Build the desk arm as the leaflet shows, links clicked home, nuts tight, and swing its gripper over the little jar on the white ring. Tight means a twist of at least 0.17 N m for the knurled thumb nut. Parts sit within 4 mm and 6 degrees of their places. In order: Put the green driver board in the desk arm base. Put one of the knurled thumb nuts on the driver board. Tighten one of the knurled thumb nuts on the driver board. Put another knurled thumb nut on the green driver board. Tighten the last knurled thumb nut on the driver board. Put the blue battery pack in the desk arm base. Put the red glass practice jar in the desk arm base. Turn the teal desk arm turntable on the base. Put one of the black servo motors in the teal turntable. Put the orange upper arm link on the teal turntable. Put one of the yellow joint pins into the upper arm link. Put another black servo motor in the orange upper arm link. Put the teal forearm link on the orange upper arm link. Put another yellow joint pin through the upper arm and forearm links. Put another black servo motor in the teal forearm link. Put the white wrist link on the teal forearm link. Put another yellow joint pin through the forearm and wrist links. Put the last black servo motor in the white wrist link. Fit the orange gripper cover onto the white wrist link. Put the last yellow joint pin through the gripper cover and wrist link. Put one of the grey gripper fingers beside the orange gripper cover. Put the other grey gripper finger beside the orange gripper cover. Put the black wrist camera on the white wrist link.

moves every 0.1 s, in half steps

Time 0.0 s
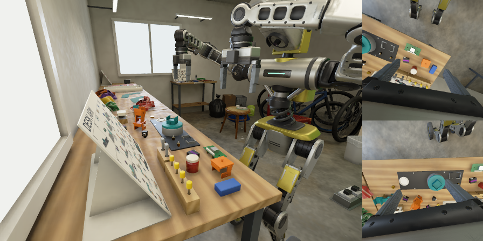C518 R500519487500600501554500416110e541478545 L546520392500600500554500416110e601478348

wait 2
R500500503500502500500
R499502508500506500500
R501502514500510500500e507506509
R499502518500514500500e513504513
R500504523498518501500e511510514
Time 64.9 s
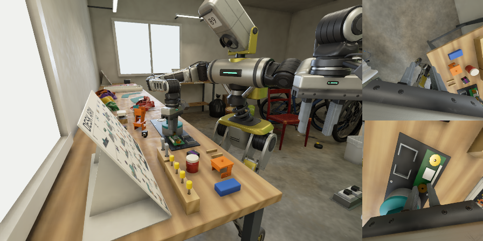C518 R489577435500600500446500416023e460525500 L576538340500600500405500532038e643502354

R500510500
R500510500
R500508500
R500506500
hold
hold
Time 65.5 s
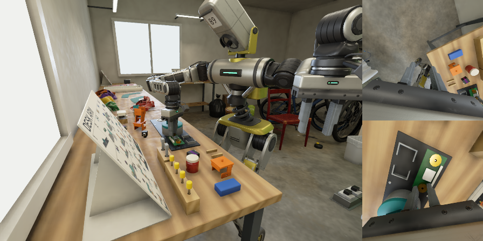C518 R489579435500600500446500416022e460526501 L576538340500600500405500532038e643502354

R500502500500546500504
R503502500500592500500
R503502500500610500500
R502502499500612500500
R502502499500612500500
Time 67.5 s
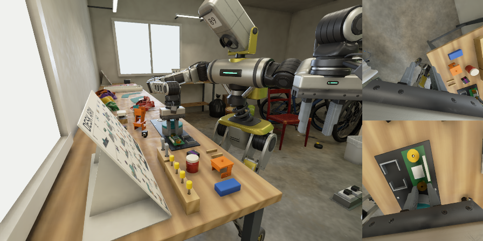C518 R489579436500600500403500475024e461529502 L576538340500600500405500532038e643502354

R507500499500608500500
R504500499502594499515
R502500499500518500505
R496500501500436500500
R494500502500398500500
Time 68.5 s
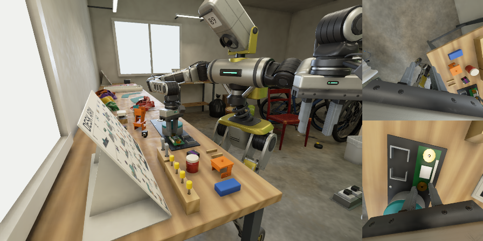C518 R488579435500600501439501421029e460526502 L576538340500600500405500532038e643502354

R500500500500482500500
R502500503500564500500
R505500504500602500500
R505500504500608500500
R507500502500608500500
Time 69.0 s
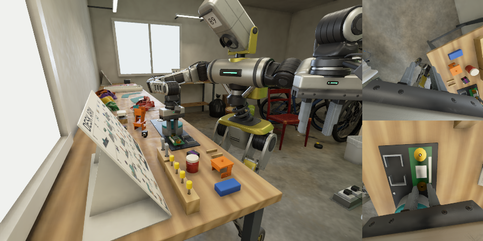C518 R488579436500600500410500456023e461528502 L576538340500600500405500532038e643502354

R506500501500608500500
R506500501499608498500e503510500
R504500499499594498514
R500500500500518500506
R497500500500438500500
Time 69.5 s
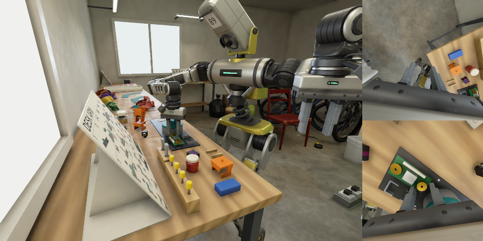C518 R489579436500600500404500528037e461530502 L576538340500600500405500532038e643502354

R496500501500400500500
R494500499500392500500
R494500499500390500500
R495500496500390500500
R495500496500392500500
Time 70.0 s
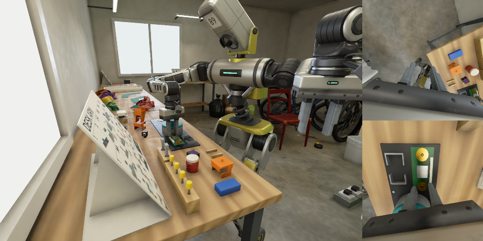C518 R488579436500600500424500435029e460527502 L576538340500600500405500532038e643502354

R498500497500406500488
R500500500500482500500
R504500502500564500500
R505500504500602500500e501506504
R505500504500608500500
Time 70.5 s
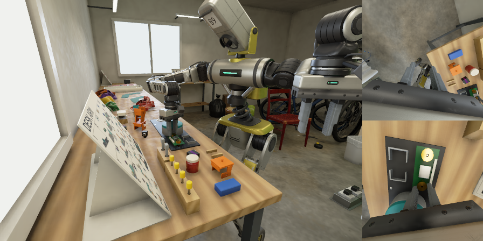C518 R488579436500600500421500439024e460527502 L576538340500600500405500532038e643502354

R507500502500608500504
R506500501500608500500
R507500499499608498500
R504500499499594498514
R502500499500522500505
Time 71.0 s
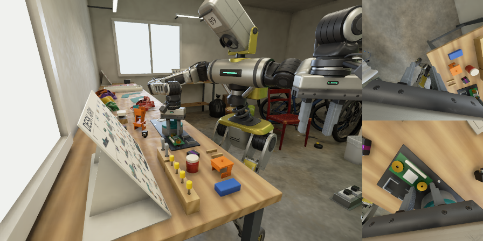C518 R490579436500600500403500524037e461531502 L576538340500600500405500532038e643502354

R497500500500442500500
R494500499500404500500
R493500501500398500500
R494500499500396500500
R496500498500396500500
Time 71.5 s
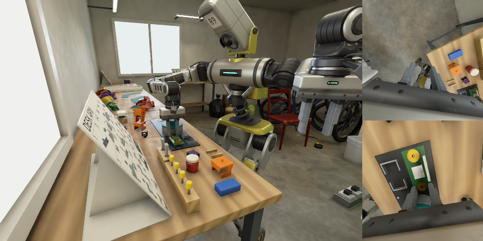C518 R488579436500600500410500456029e461528502 L576538340500600500405500532038e643502354

R495500496500398500500
R498500497501404502500
R499500498500440500500
hold
R500500500500498500500
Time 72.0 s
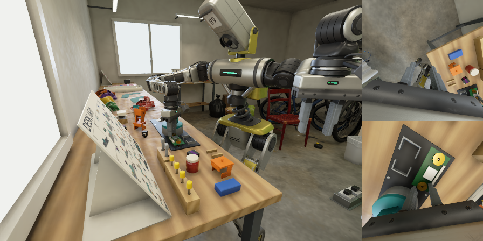C518 R488579435500600500455501410029e460526502 L576538340500600500405500532038e643502354

hold
R500500500500506500488
R501500502500542500500
R504500505500582500500e500500503
R504500505500600500500
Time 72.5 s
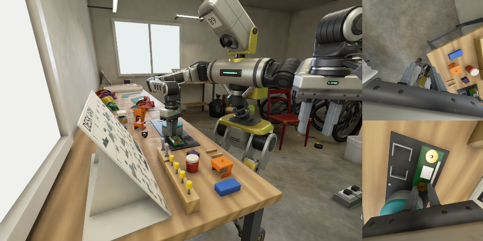C518 R488579435500600500430500428024e460526502 L576538340500600500405500532038e643502354

R505500504500604500500
R505500504500604500504
R506500501500602500500
R506500501499602498500
R504500499499588498514
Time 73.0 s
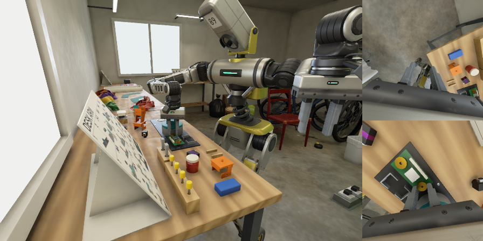C518 R489579436500600500402500517024e461530502 L576538340500600500405500532038e643502354

R500500500502514499505
R497500500500436500500
R496500501500398500500
R493500501500392500500
R493500498500392500500
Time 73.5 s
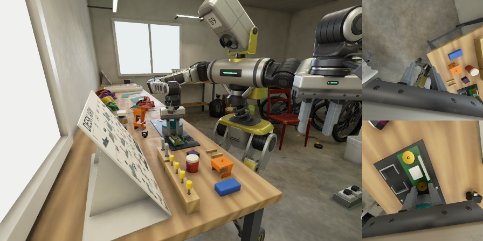C518 R489579436500600500404500471029e461528502 L576538340500600500405500532038e643502354

R495500496500392500500
R498500497500390500500
R498500497498406501488
R499500498498482501500
R502500503500564500500
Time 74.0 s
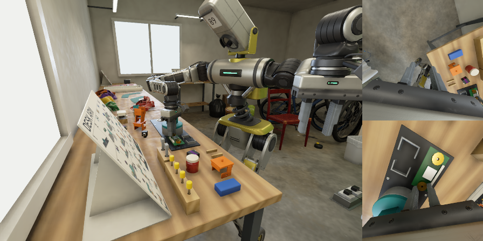C518 R488579435500600500449500414023e460526502 L576538340500600500405500532038e643502354

R505500504502602499500e501506502
R505500504502608499500
R507500502500608500500
R506500501500608500500
R507500499499608498500
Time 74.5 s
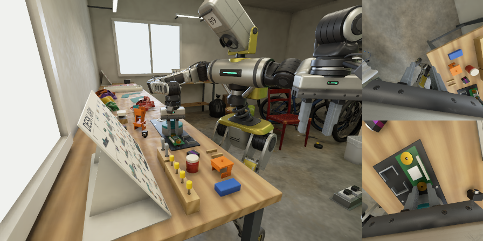C518 R489579436500600500400500495023e461529502 L576538340500600500405500532038e643502354

R504500499499594498514
R502500499500518500506
R497500500500438500500
R494500499500400500500
R493500501500392500500
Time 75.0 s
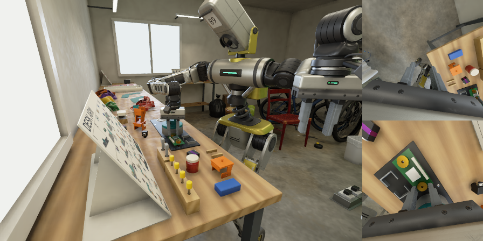C518 R489579436500600500400500491029e461529502 L576538340500600500405500532038e643502354

R494500499500390500500
R496500498500390500500
R495500496500392500500
R498500497500406500488
R499500498500482500500
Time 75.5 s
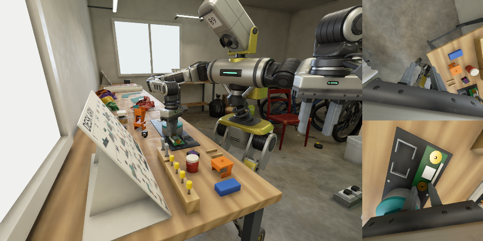C518 R488579435500600500453500412024e460526502 L576538340500600500405500532038e643502354

R504500502500564500500e500500500
R505500504500602500500
R505500504500608500500
R507500502500608500504
R506500501499608498500
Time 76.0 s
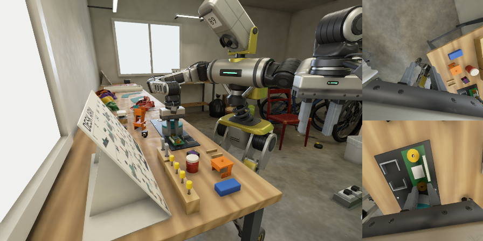C518 R489579436500600500403500475024e461528502 L576538340500600500405500532038e643502354

R507500499499610498500
R504500499500594500514
R502500499500518500505
R497500500500436500500
R493500501500398500500
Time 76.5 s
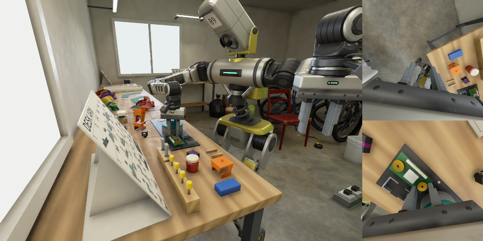C518 R489579436500600500401500511029e461530502 L576538340500600500405500532038e643502354

R493500501500392500500
R494500499500392500500
R495500496500392500500
R496500495500392500500
R499500496500406500488
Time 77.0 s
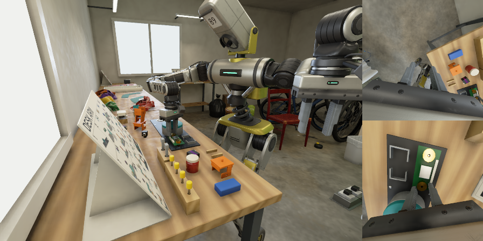C518 R488580435500600500439500421029e460526502 L576538340500600500405500532038e643502354

R500498500500482500500
R502500503500564500500e500500503
R504500505500602500500
R505500504500608500500
R505500504500608500500
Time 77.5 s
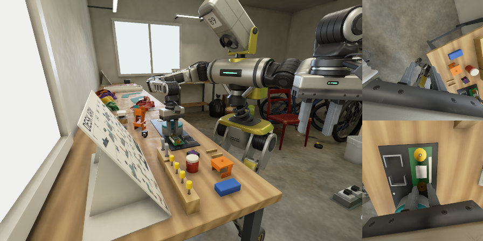C518 R488580436500600500410500456023e460527502 L576538340500600500405500532038e643502354

R506500501500608500500
R506500501500608500500
R504500499499594498515
R500500500500520500507
R497500502500442500500
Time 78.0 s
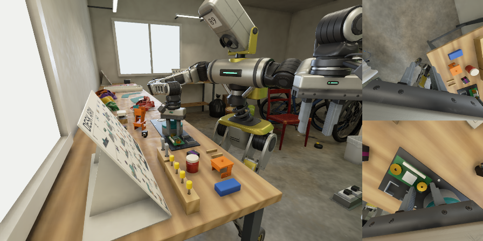C518 R489579436500600500404500528029e461531502 L576538340500600500405500532038e643502354

R496500501500404500500
R494500499500398500500
R496500498500398500500
R496500498500396500500
R495498496500396500500
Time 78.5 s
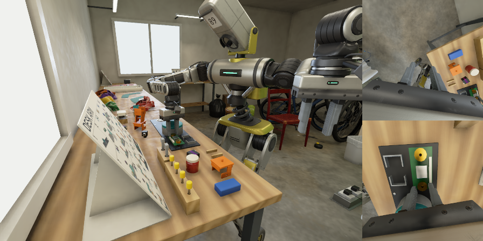C518 R488579436500600500420500439030e460527502 L576538340500600500405500532038e643502354

R496500495500404500500
R499500496500440500500
hold
hold
hold
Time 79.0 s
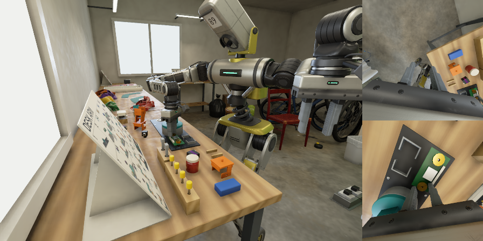C518 R488579435500600500456500410030e460526502 L576538340500600500405500532038e643502354

R501500502500544500488e500500503
R504500505500586500500
R504500505500602500500
R504500505500602500500
R505500504500602500493
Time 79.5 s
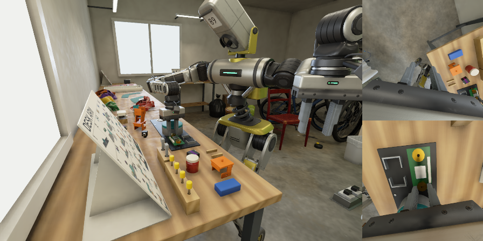C518 R488579436500600500408500460024e461528502 L576538340500600500405500532038e643502354

R504500502500602500504
R506500501502604499500
R506500501502590499514
R501500502500514500505e498496501
R497500500500434500500
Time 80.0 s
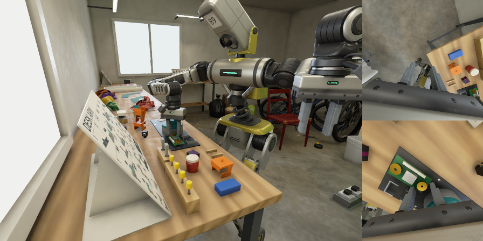C518 R490579436500600500406500533038e461530502 L576538340500600500405500532038e643502354

R494500499500398500500
R494500499500392500500
R494500499500392500500
R495500496500392500500
R495500496500390500500
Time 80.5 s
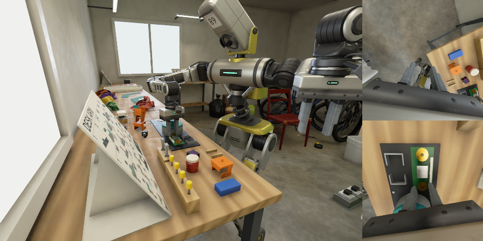C518 R488580436500600500424500435029e460527502 L576538340500600500405500532038e643502354

R496500495500406500488
R500500500500482500500
R502500503500564500500
R505500504500602500500
R505500504500608500500e501508504
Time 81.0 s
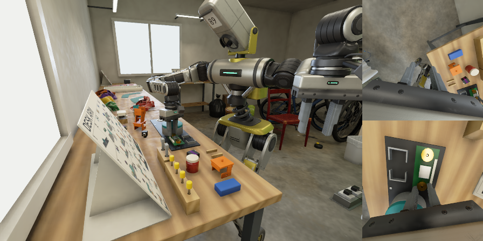C518 R488579436500600500421500439024e460527502 L576538340500600500405500532038e643502354

R507500502499608498504
R506500501499610498500
R507500499500610500500
R504500499500594500514
R502500499500516500505
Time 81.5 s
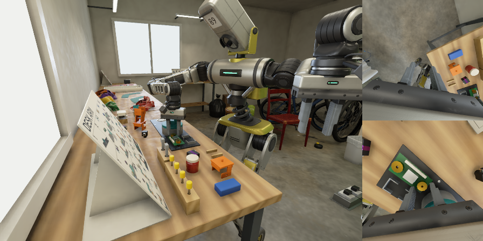C518 R490579436500600500405500532038e461530502 L576538340500600500405500532038e643502354

R496500501500436500500
R494500499500398500500
R494500499500392500500
R494500499500392500500
R493500498500392500500
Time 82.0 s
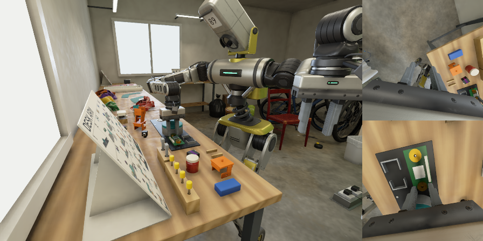C518 R488579436500600500412500452029e460528502 L576538340500600500405500532038e643502354

R495500496500390500500
R499500496500406500488
R502500499500482500500
R502500503500564500500e500500503
R505500504500602500500
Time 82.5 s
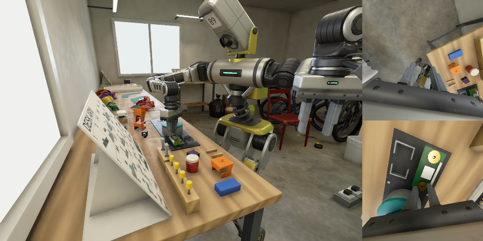C518 R488579435500600500435500424023e460526502 L576538340500600500405500532038e643502354

R505500504500608500500
R507500502500608500500
R506500501499610498500
R507500499499610498500
R504500499500594500515
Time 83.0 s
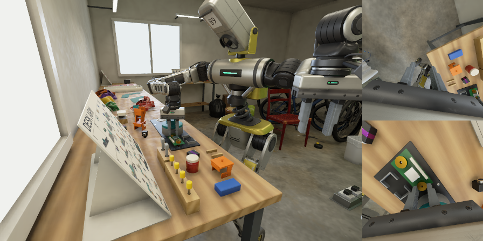C518 R489580436500600500401500516023e461530502 L576538340500600500405500532038e643502354

R502500499500516500506
R497500500500436500500
R493500501500400500500
R493500501500392500500
R494502499500390500500
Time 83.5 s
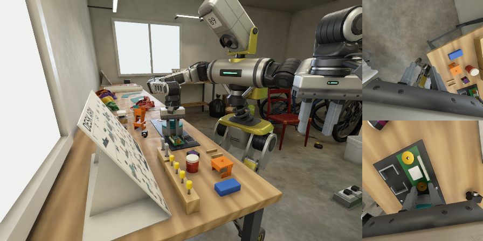C518 R489580436500600500404500471029e461528502 L576538340500600500405500532038e643502354

R495500496500390500500
R496500495501392502500
R499500496500406500488
R500500500500482500500e497488500
R501500504500564500500
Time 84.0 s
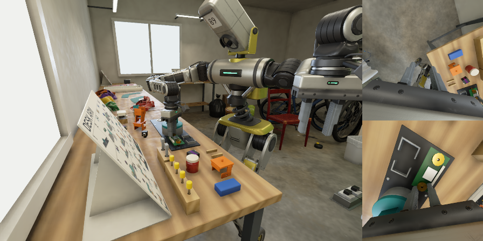C518 R488580435500600500450500414024e460525502 L576538340500600500405500532038e643502354

R504500505500602500500
R504500505500610500500
R505500504500610500504
R505500504500608500500
R506500501499608498500
